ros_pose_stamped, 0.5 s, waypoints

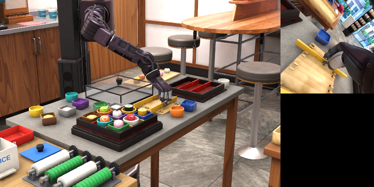R 466 -506 28, 0 0 -100, 87 -49 0, 0, tips 13 32 104, 20 45 105, 5 45 105, -8 34 53, -18 33 48. Base. Camera 628 -2088 607, -16 93 -32, 99 17 -1
pose: {position: {x: 0.4656, y: -0.5058, z: 0.0281}, orientation: {x: -0.863, y: -0.505, z: 0.001, w: 0.001}}
gripper: {position: 0.0002}
thumb: {thumb_x: 0.0126, thumb_y: 0.0322, thumb_z: 0.1039}
index: {index_x: 0.0200, index_y: 0.0446, index_z: 0.1053}
middle: {middle_x: 0.0049, middle_y: 0.0454, middle_z: 0.1047}
ring: {ring_x: -0.0081, ring_y: 0.0339, ring_z: 0.0528}
little: {little_x: -0.0178, little_y: 0.0328, little_z: 0.0478}
base: {forward: 0.0000, left: 0.0000, turn_left: 0.000}

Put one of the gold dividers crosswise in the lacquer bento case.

pose: {position: {x: 0.4898, y: -0.4556, z: 0.0764}, orientation: {x: -0.786, y: -0.618, z: 0.006, w: -0.003}}
thumb: {thumb_x: 0.0148, thumb_y: 0.0485, thumb_z: 0.0974}
index: {index_x: 0.0180, index_y: 0.0359, index_z: 0.1015}
middle: {middle_x: 0.0047, middle_y: 0.0380, middle_z: 0.1009}
ring: {ring_x: -0.0080, ring_y: 0.0339, ring_z: 0.0496}
little: {little_x: -0.0173, little_y: 0.0333, little_z: 0.0444}
base: {forward: 0.0001, left: 0.0000, turn_left: 0.000}
